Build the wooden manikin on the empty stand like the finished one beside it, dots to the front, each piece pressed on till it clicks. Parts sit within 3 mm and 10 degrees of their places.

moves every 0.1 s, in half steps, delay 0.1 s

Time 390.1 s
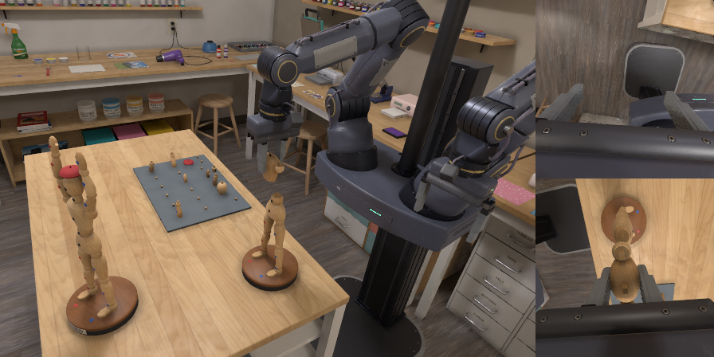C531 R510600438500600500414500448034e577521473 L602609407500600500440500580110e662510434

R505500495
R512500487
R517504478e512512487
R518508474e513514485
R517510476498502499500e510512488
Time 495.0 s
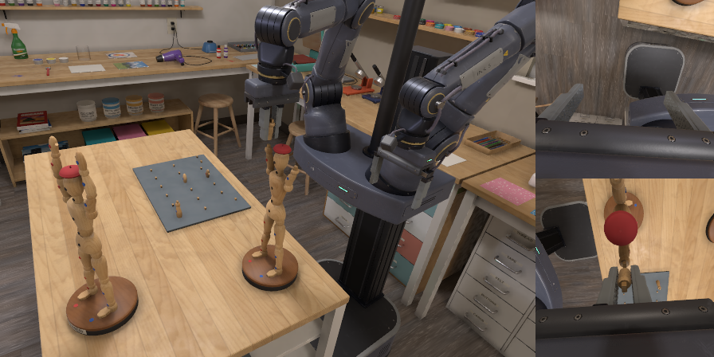C531 R508582442500600501415500448016e555517505 L583609433500600500442500581110e644509459

hold
hold
hold
R504502499
R505506495499498502500
R505510495
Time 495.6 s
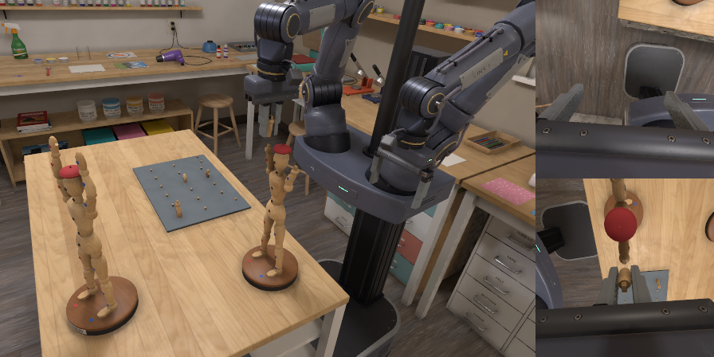C531 R508581443500600501415500448016e555516505 L583609433500600500442500581110e644509459

R503510497
R502508499
R502508501
R501508502
R501508504
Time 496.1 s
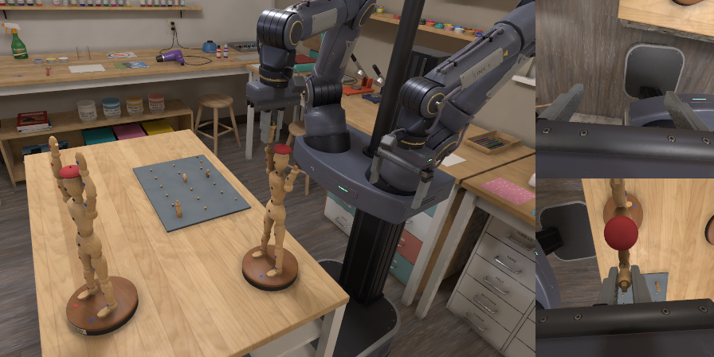C531 R509584441499600501415500447016e555517504 L583609433500600500442500581110e644509459

R501508504
R499508502
R499510502
R501510504
R501506504
